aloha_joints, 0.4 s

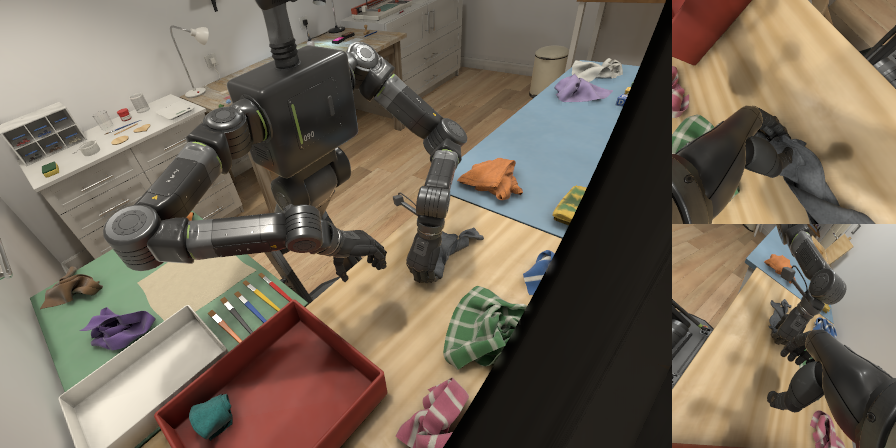R joints 76 67 -87 119 101 -51 -36, 359 -187 970, 1 0 -100, 17 98 0, 60, tips 15 9 124, 21 84 125, 4 84 125, -13 85 122, -28 87 109. L joints 49 16 -69 88 55 -84 -25, 392 19 819, -1 43 -90, -3 90 43, 8, tips 17 -40 120, 21 -62 124, 4 -65 123, -13 -65 122, -28 -66 109. Torso joints 357. Base. Camera 843 -561 1619, -63 44 -64, 68 72 -17
[0.848, 0.275, -1.205, 1.537, 0.955, -1.462, -0.439, 0.09, 0.017, -0.040, 0.120, 0.021, -0.062, 0.124, 0.004, -0.065, 0.123, -0.013, -0.065, 0.122, -0.028, -0.066, 0.109, 1.329, 1.168, -1.526, 2.072, 1.757, -0.898, -0.633, 0.63, 0.015, 0.009, 0.124, 0.021, 0.084, 0.125, 0.004, 0.084, 0.125, -0.013, 0.085, 0.122, -0.028, 0.087, 0.109, 0.357, 0.000, 0.000, 0.000]

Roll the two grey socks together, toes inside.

[0.869, 0.250, -1.234, 1.511, 0.933, -1.512, -0.419, 0.00, 0.017, -0.047, 0.118, 0.020, -0.055, 0.123, 0.004, -0.060, 0.123, -0.013, -0.060, 0.122, -0.028, -0.062, 0.109, 1.329, 1.168, -1.526, 2.072, 1.757, -0.898, -0.633, 0.63, 0.015, 0.009, 0.124, 0.021, 0.085, 0.125, 0.004, 0.084, 0.125, -0.013, 0.085, 0.122, -0.027, 0.087, 0.109, 0.357, 0.000, 0.000, 0.000]
